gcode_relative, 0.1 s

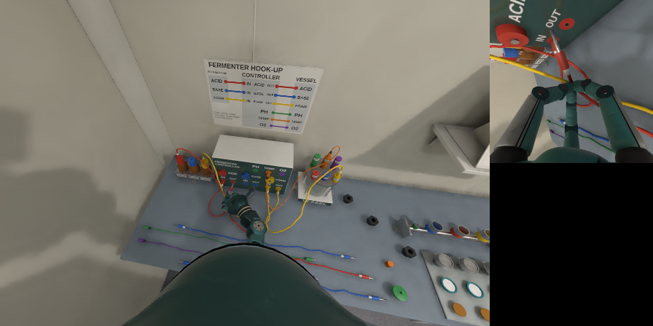R 506 79 83, 57 48 -67, -68 -17 -71, 0, tips 0 -4 151, 9 5 152, -7 4 153. Base. Camera 105 -1 875, 61 -1 -79, -1 -100 0

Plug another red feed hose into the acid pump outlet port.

G91 G1 X4.0 Y2.4 Z-12.7 A1.1 B1.6 C-1.3 S22.1
